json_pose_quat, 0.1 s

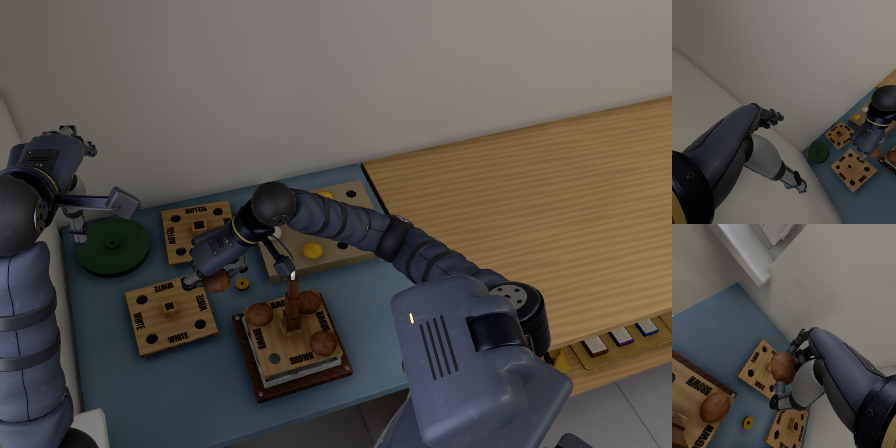R 541 -36 221, 19 -9 -98, 43 90 0, 28, tips 16 17 107, 16 76 107, 6 44 63, -10 42 56, -22 42 51. L 550 141 594, 24 -24 -94, -67 67 -34, 96, tips 15 12 123, 21 -106 124, 4 -106 125, -13 -107 122, -28 -104 102. Base. Camera -2 390 1199, 36 -53 -77, -78 -63 7
{"right": {"position": [0.541, -0.036, 0.221], "rotation": [0.101, 0.221, 0.970, -0.023], "gripper": 0.028, "thumb": [0.016, 0.017, 0.107], "index": [0.016, 0.076, 0.107], "middle": [0.006, 0.044, 0.063], "ring": [-0.010, 0.042, 0.056], "little": [-0.022, 0.042, 0.051]}, "left": {"position": [0.550, 0.141, 0.594], "rotation": [0.066, -0.378, 0.910, -0.158], "gripper": 0.096, "thumb": [0.015, 0.012, 0.123], "index": [0.021, -0.106, 0.124], "middle": [0.004, -0.106, 0.125], "ring": [-0.013, -0.107, 0.122], "little": [-0.028, -0.104, 0.102]}, "base": [0.000, 0.000, 0.000]}

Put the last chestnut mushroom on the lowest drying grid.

{"right": {"position": [0.513, -0.028, 0.206], "rotation": [0.100, 0.267, 0.958, -0.028], "gripper": 0.013, "thumb": [0.015, 0.023, 0.106], "index": [0.017, 0.070, 0.106]}}
